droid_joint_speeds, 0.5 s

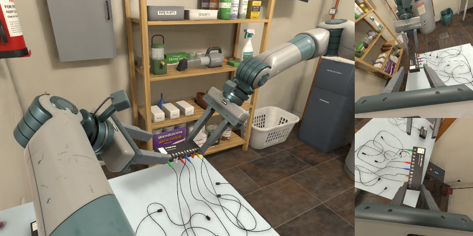R joints 100 64 -110 117 -109 46 -1, 639 -296 918, 49 29 -82, 81 -51 30, 44. L joints 75 2 -58 47 109 -83 87, 707 -150 985, -27 -77 -58, -80 52 -31, 66. Torso joints 666. Camera 516 258 1293, 28 -85 -45, -95 -32 2

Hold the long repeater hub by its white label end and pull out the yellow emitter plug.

[0.00, 0.00, 0.00, 0.00, 0.00, -0.01, -0.02, 0.73, -0.01, 0.00, 0.01, -0.01, 0.01, -0.01, -0.01, 0.48, 0.000]
